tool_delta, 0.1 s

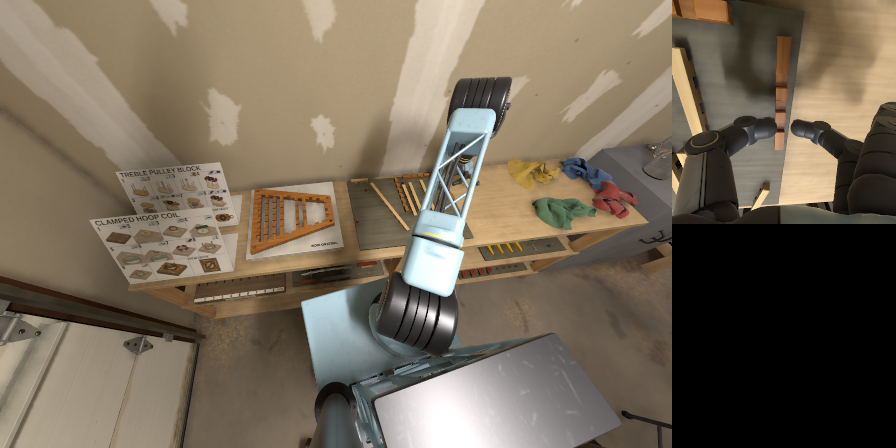R 593 876 801, 10 100 2, 98 -10 16, 16, tips 0 -21 158, 30 122 159, 0 19 160, -30 124 157. Base. Head -16 57. Camera 930, 0 84 54, 100 0 0

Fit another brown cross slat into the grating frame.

R500499503500500500499t500501500i500504496m500499500r500500500
